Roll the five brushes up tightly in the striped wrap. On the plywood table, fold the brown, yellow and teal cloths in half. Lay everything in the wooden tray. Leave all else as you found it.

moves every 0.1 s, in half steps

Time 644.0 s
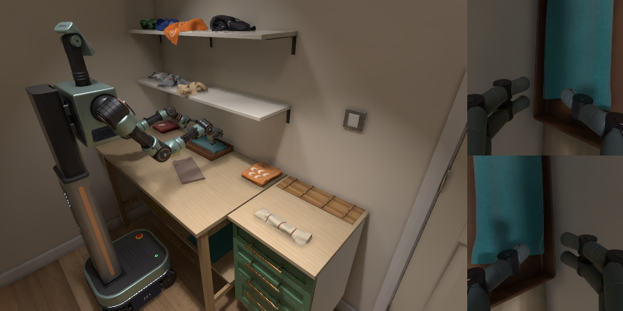C528 R467676640523567570550430550033t500474646i512525647m488525647e401646540 L426676679570568523449570449034t500526646i512475647m488475647e328647612

R485496486 L487496485
R489498491499498501500 L491496492
R496498496 L496496496
hold
hold
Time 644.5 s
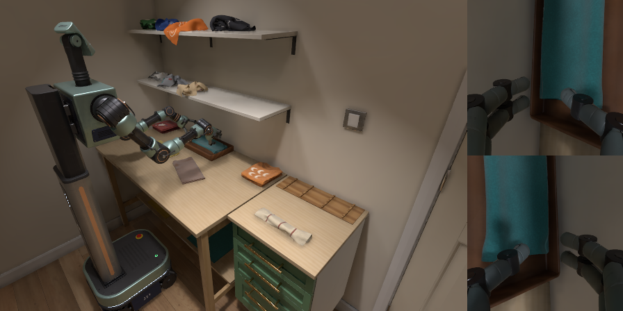C528 R466676638522568570551431551033t500474646i512525647m488525647e399648539 L425676678570568522449570449034t500526646i512475647m488475647e327648610

hold
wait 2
R491496490i500501500 L492498491499500501500i500499500m500499500
R481494479501500501500t500499500i500502500m500502500 L484496479t500501500i500498500m500498500
R467494463500498506500 L471492461496502501500
R453492448497498508500t500498500i500502500 L459490445493504504500t500502500i500498500m500498500
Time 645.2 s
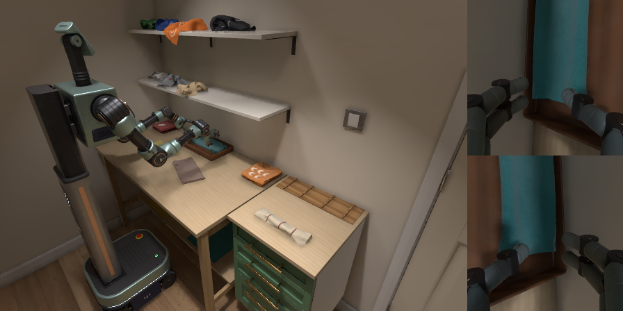C528 R461675632520569570552432552036t500473646i512526647m488526647e396650536 L420675672570569520448568448036t500527646i512474647m488474647e324651607

R448494442495498507500 L452492441491504505500
R447496443495496510500t500498500m500502500 L451496442490502504500t500502500
R446498446492496512500i500501500 L451498445488502505500i500499500m500499500
R446500446491498514500t500498500i500501500 L449498446487502509500t500502500i500498500m500498500
R445500447489498515500 L448498447485504510500
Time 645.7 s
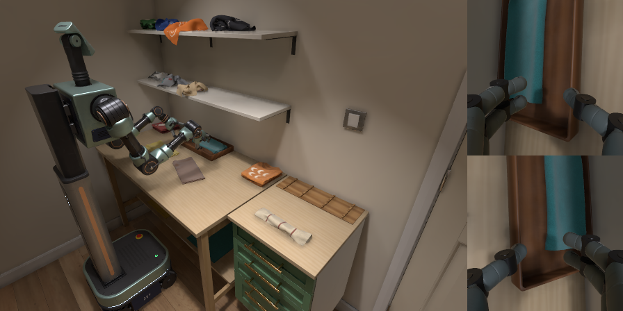C528 R446675617511575566557441557040t500471646i512528647m488528647e386656527 L407675656565575511443558443040t500529646i512472647m488472647e317656596

R444498446489496518500i500501500 L445498444484504512500
R445496447489496518500 L445496444484502512500
R445498444488498516500 L445496444482502513500
R446500446488498516500 L446498446484502512500
R445502447488498516500 L445502447484502512500
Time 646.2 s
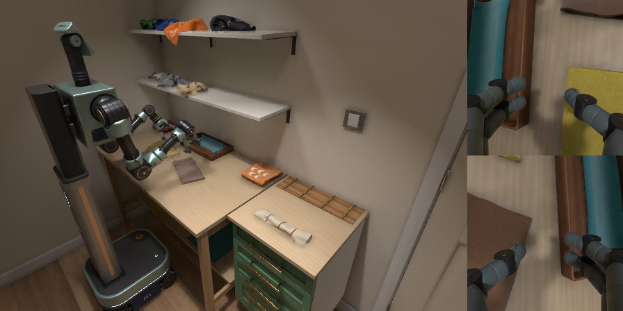C528 R432675604499581558563455563041t500470646i512528647m488528647e379659520 L393674643558581499437544436042t500530646i512471647m488471647e310659589

R446504449489498515500 L448504447484502512500
R448508447489498515500 L448508447484502512500
R446512446488498516500 L446510446484502512500
R449512449488500516500 L449512449485500510500
R460510461492500512500 L460510461490500509500
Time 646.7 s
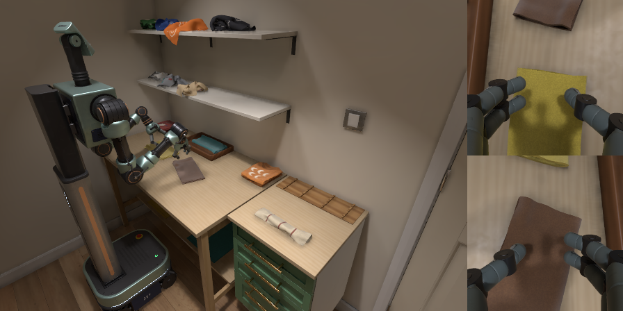C528 R417678588486586549568473568041t500470646i512528647m488528647e371660513 L378677627549586486432527431042t500530646i512471647m488471647e302661582

R476506476495498507500 L476506476494502505500
R489502488 L489502488
R497500497499500501500 L499500499499500501500
hold
hold
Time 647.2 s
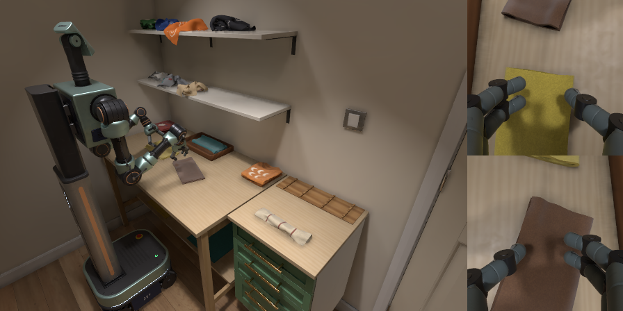C528 R415679586484587547569476569041t500470646i512528647m488528647e370661511 L376678625547587483431524431042t500530646i512471647m488471647e301661580

B500500499
B499500491
B498502476
B496504460
B495505448
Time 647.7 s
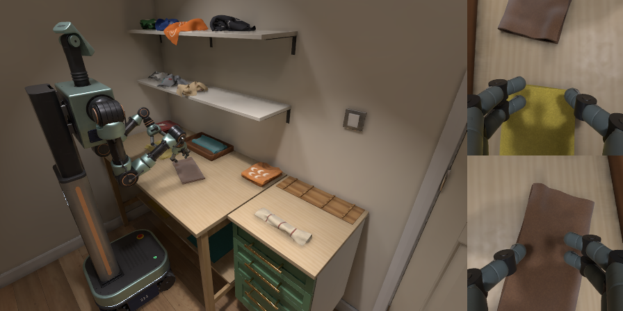C528 R418679578488587548574476562041t500470646i512528647m488528647e367661507 L382678620545587479426524437042t500530646i512471647m488471647e303661582

B494506438
B494506432
B494506435
L499498499 B495506439
B496505449
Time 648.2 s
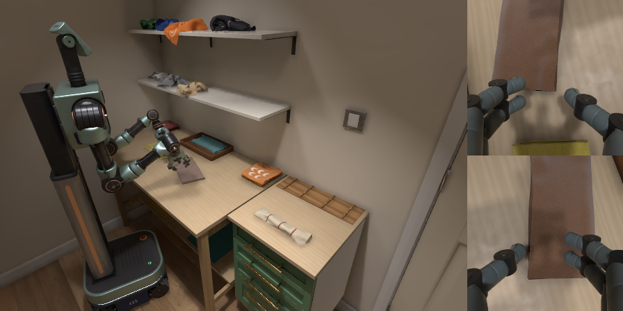C528 R422679554500587550587476543041t500470646i512528647m488528647e356661497 L397678603539587469413524457042t500530646i512471647m488471647e311661584

B497503461
B498502478
hold
hold
hold
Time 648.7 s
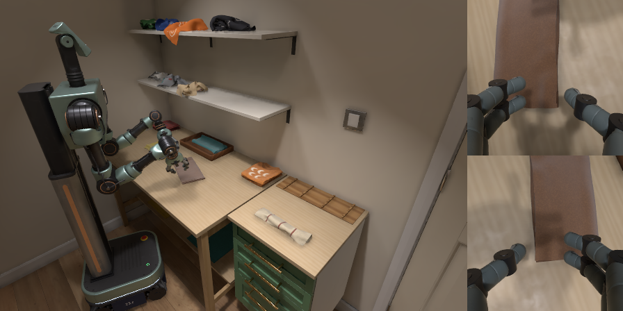C528 R422679548502587550589476538041t500470646i512528647m488528647e352661495 L400678599537587467411524462042t500530646i512471647m488471647e314661585

hold
hold
R500502500i500501500m500501500 L499502499
R501506501t500499500m500502500 L500506500t500501500i500499500m500499500
R504512502497500500500 L503512503501498501500
R507516505i500501500 L505518503
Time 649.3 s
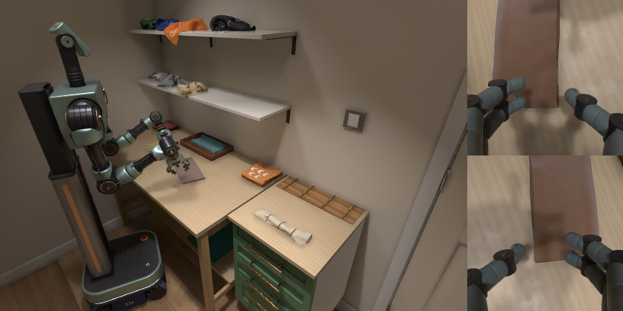C528 R422680548502587549589476538043t500470646i512529647m488530647e352661495 L401680599537587468411524461043t500531646i512471647m488471647e314661585

R508522506497498500500 L505524503501498501500t500501500i500499500
R510526505497498500500 L505528503503498500500
R508528503 L505530503503498500500
R505528503499500499500 L504530502501498501500
R503530500 L501532501
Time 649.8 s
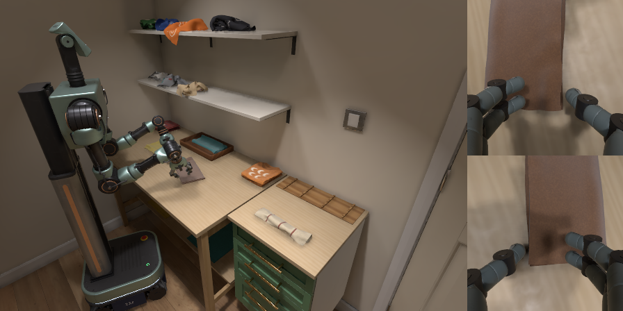C528 R425688550502588547589477540043t500469646i512530647m488530647e353661496 L403688600536588470411523460044t500531646i512470647m488470647e313661584

R501530501m500499500 L500530500t500499500i500501500
R500526500 L500526500
R499522499500500500500t500501500i500499500 L500522500t500498500m500501500
R499516499 L500516500t500499500
R497510500 L499508499
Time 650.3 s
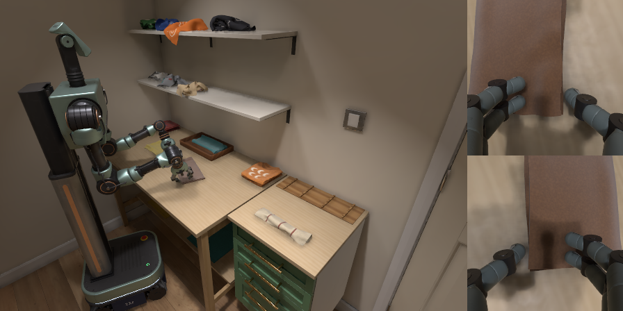C528 R425695550502588547589477540042t500470646i512529647m488529647e352661494 L403695600536588470411523460042t500530646i512471647m488471647e312661585

L497502500
hold
Rt500499500 Lt500501500
hold
Rm500499500 L500500500i500501500
R500500500 L500500500501500499500
R501500501500500497500t500501500i500499500 L500500500503500497500
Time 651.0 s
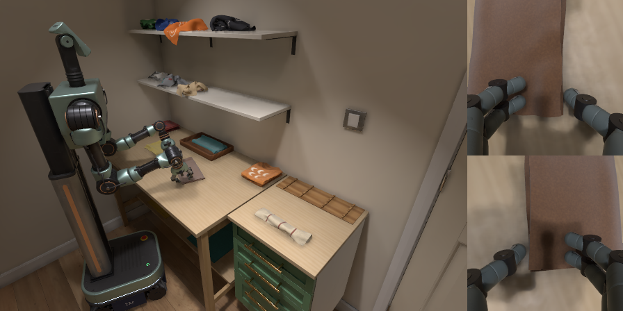C528 R425695550502588547589477540041t500470646i512529647m488529647e352661494 L403695600536588470411523460041t500529645i512471647m488471647e311661585

R501502501502500496500t500504499i500496499m500496499 L501500501502500496500t500496499i500503499m500503499
R501502501503500495500t500507499i500494499m500495499 L501502501503500495500t500493499i500505499m500505499
R503502500502500493500t500510498i500493498m500493498 L501502501503500495500t500491498i500506498m500507498
R503500500502500493500t500508498i500494498m500493498 L503500500503500495500t500492499i500506499m500507499
R501498501503500495500t500507499i500494499m500494499 L503498500502500493500
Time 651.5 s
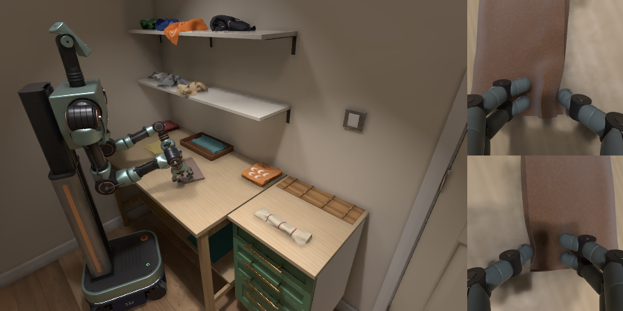C528 R426696550506587548588472540026t500479644i512522645m488523645e350661494 L404696601540587472412527461028t500522644i512477645m488477645e310661584

R501498501503500495500t500503500 L503498500502500493500t500499500i500502500m500502500
R501498501503500492500t500500501i500499501m500498501 L501498501503500495500i500501501
R501498501503500492500 L501498501505500493500t500500501m500501501
R500498500503500492500t500500501i500500501m500499501 L500498500505500490500
R500498500503500492500i500499500 L500498500505500490500i500501500
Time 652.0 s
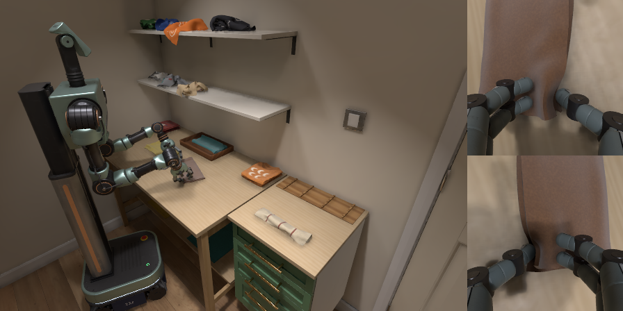C528 R427696551511585551586466539021t500481644i512519646m488520646e348661493 L405695601546585475414535462024t500520644i512479646m488479646e307661582

R500500500505500490500t500501500i500498500m500498500 L500500500503500489500t500499500i500502500m500502500
R500500500505500490500t500502500i500498500 L501500499503500489500t500498500m500503500
R501500499503500492500i500498500m500498500 L500500500503500492500i500502500
R501500499503500495500 Lt500498500i500502500
R500500500t500501500i500498500m500498500 L500500500501500499500i500502500m500502500
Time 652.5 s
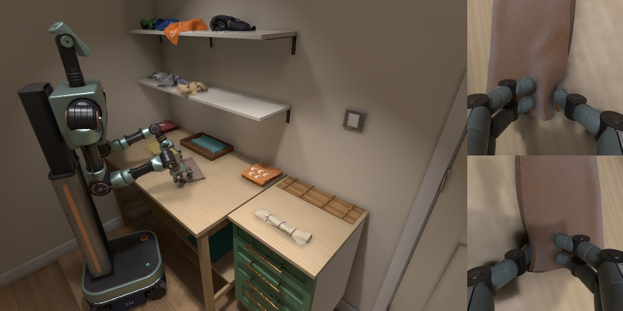C528 R428696551517582554583458537017t500483644i512517646m488517646e345661491 L405695601552582477417542463019t500518644i512481646m488482646e304661581

Rt500501500 L499500499501500499500i500502500
Rt500501500i500498500 Lt500499500i500502500m500502500
Rt500501500m500498500 Lt500499500m500502499
Rt500501500 Lt500498500
R499498499501500499500t500501500i500499500 Li500501500
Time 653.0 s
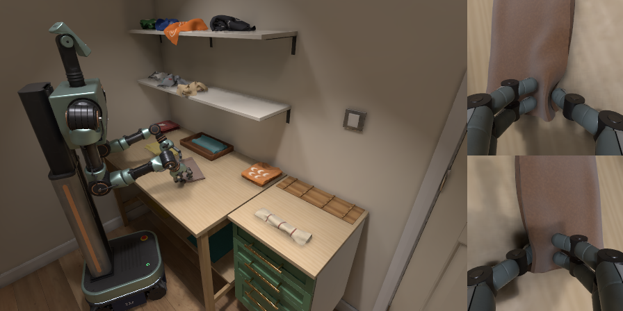C528 R428696551517582554583458537013t500485644i512515646m488516646e344661491 L405696601552582477417543463015t500516644i512484646m488484646e304660580

R499498499502500496500t500501500i500499500m500498499 L500498500500500497500i500501500m500501500
R499500499503500495500t500501500 L500500500500500494500m500502500
R500500500505500493500t500501500i500499500 L499500501502500493500t500499500i500501500
R501500501505500493500t500501500 L499500501503500492500i500501500
R500500500505498493500i500499500m500499500 L501500501502502490500t500499500
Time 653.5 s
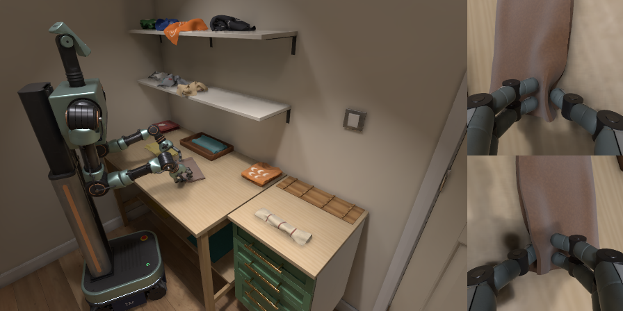C528 R428696551522579557580452536010t500486644i512514646m488514646e342660490 L406696602557579478420548464012t500514644i512485646m488485646e302660580

R500500500t500501500 L500500500502502493500i500501500m500501500
R500500500502500496500 L500500500502500496500i500501500m500501500
Ri500499500m500499500 Lt500499500
Li500501500m500502500
Li500501500
Rt500501500i500499500m500498500
Lt500499500i500502500
hold
Ri500499500
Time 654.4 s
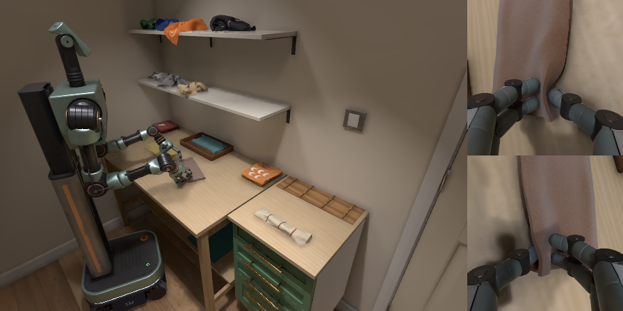C528 R428696551523578558579450536007t500488644i512512646m488513646e341660489 L406696602559578479421550465009t500513644i512487646m488487646e300660580

Rt500501500 L500498500t500499500m500502500
hold
Rm500498500
Ri500499500 Lt500498500i500501500
hold
Rt500504499i500497499m500496499 Lt500495499i500504499m500504499
Rt500507497i500495498m500494497 Lt500492497i500506498m500507498
Ri500495498m500493497 Li500506498
Rt500506498i500495499 Lt500493497i500506498m500507498
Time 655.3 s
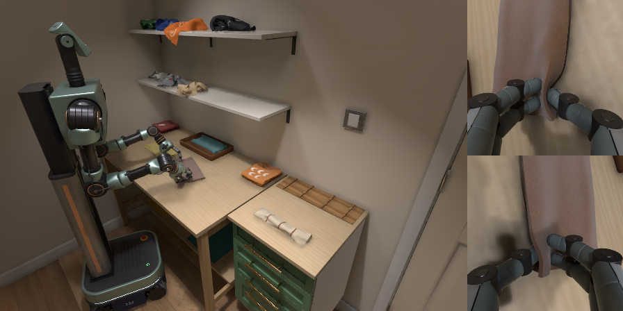C528 R429696551523578558579450536003t500490644i512510646m488511646e341660489 L406696602559578479421550465004t500510644i512490646m488488646e300660580

Rm500494498
hold
Ri500495498 Lt500493497m500507497
Rt500506497
R500496500501500501500 L500496500
R501492501500500503500m500493498 L501492501499500501500
R505486503 L504486502497500503500
R508476506498500504500 L510476502497500505500
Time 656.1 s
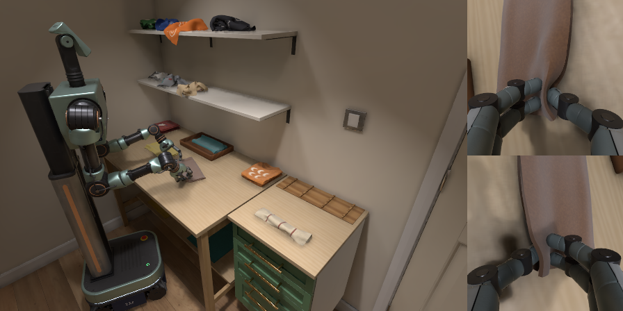C528 R429694552522578558580451536003t500490644i512509646m488510646e343661490 L407694602558579478420548464004t500510644i512489646m488489646e302660581

R511470506500498506500 L514470504497502505500
R514468506500498506500 L515470505496502504500
R514468506 L512470505m500506498
R512468508501500504500 L512470505497500500500
R511470506 L512470505497502500500
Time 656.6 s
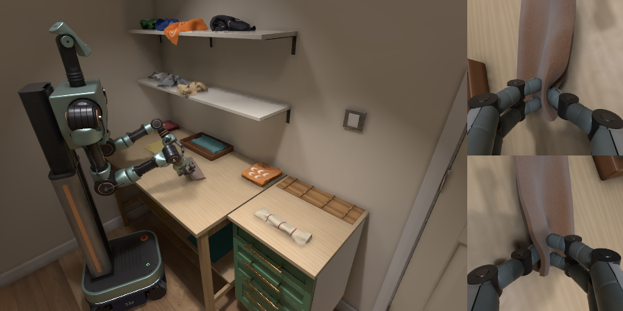C528 R433686554518579558582455536003t500490644i512509646m488510646e351661492 L411686604556579475419545463004t500510644i512489646m488490646e309661585

R512472505501498501500 L514470506497502500500
R515470505503498500500 L514470506
R515470505503498500500 L514470506499502499500
R512474505503498500500 L512474505497502497500
R508482503 L507482505
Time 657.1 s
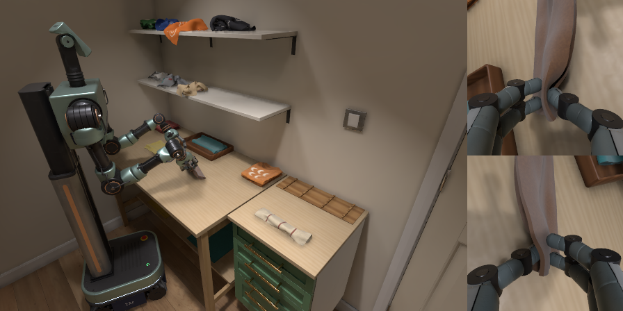C528 R437679556516578560581455537003t500490644i512509646m488510646e358661493 L415679605556578472419545464004t500510644i512489646m488490646e314661590

R503490500503500500500 L503490503
L500494500
hold
hold
R499498501
hold
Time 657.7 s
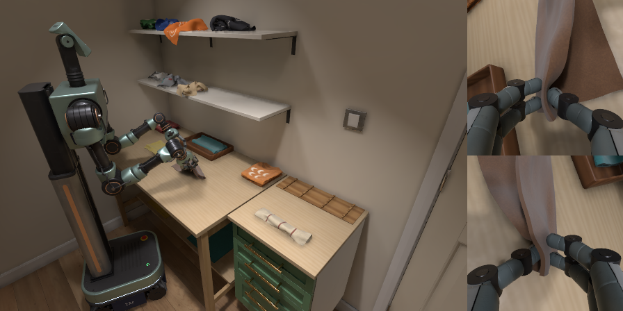C528 R437678556516578561581455536003t500490644i512509646m488510646e359661493 L415678606556578472419545464004t500510644i512489646m488490646e315661591

hold
hold
R497502497499500499500 L496502498
R495508497 L495508497
R489514497 L490514495503498500500
R486520494499502499500 L486520494
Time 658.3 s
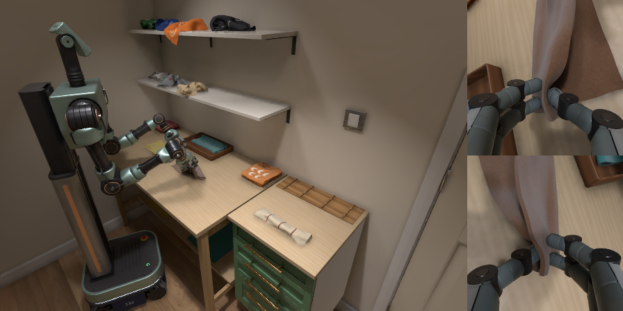C528 R437680556517578560581454537003t500490644i512509646m488510646e357661493 L415680605556578473419546464004t500510644i512489646m488490646e314661589

R485524492 L483524493503498500500
R485524495499502499500 L485524495
R485526495497502500500 L486526494501500501500
R485524495 L486524494503500503500
R486524494497500500500 L485524492
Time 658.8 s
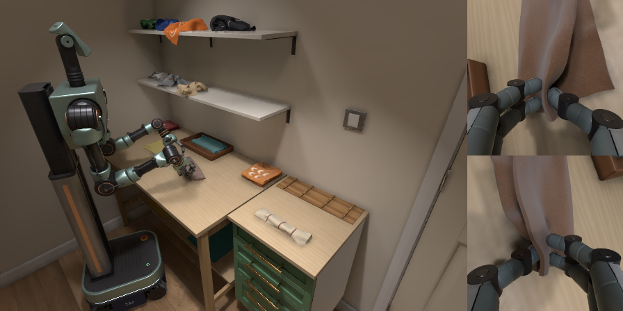C528 R433687554518579559581454536003t500490644i512509646m488510646e351661492 L411687604555579475419545464004t500510644i512489646m488490646e309661585

R485524492496500501500 L485524492501498501500
R485524492496502501500 L486524494500498503500
R486524494497502503500 L486524494500498506500
R489518497497500503500 L489516497
R493510498 L492510497500500503500
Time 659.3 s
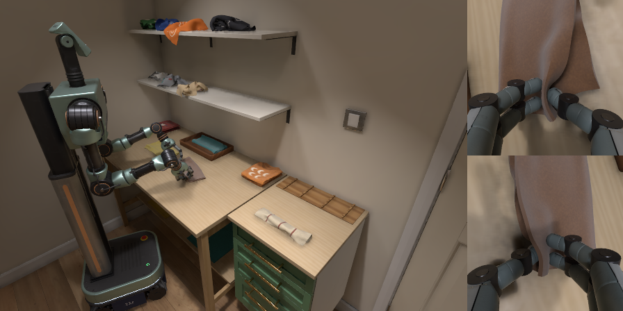C528 R430694552517581556582457537003t500490644i512509645m488510646e347661491 L408694602553581476418543463004t500510644i512490646m488490646e306661582

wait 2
R499498499
hold
Lm500505498
L499496499t500495498i500504499m500504499
L499490496499498499500t500496499i500503499m500503499
L498484491496498498500t500497499
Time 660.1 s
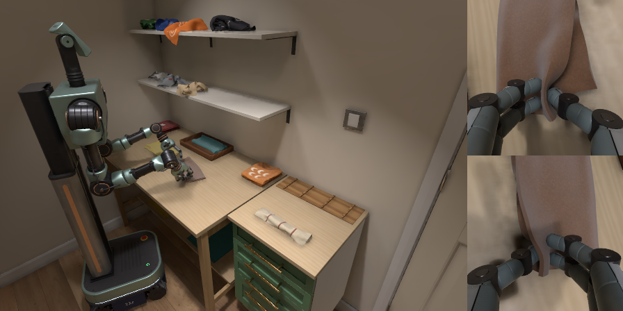C528 R429695552517581556582457537003t500490644i512509645m488510646e346661491 L407694602553581476418542462004t500511645i512489646m488489646e306661582

L496482487493496495500m500503499
L498490483492496494500i500502499
L497504481490494495500t500497499
L495512483489494497500
L495514486489496499500m500502499
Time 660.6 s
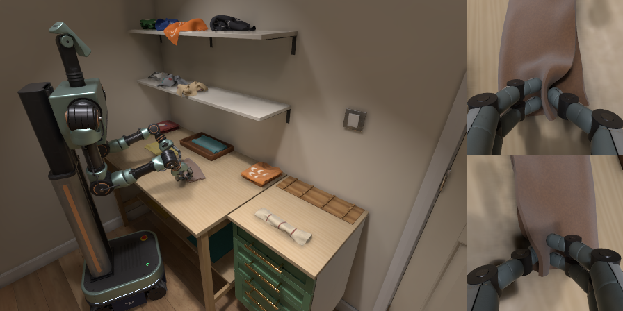C528 R429695552517581556582457537003t500490644i512509645m488510646e346661491 L407693597557577472421542455004t500511645i512489646m488489646e303660579

L495508491491498505500t500498499
L493502495492500509500
L495500497492500512500t500499500i500501500m500501500
L496500498495500512500t500503500i500498500m500498500
L496498498495500512500t500505501i500496501m500496501
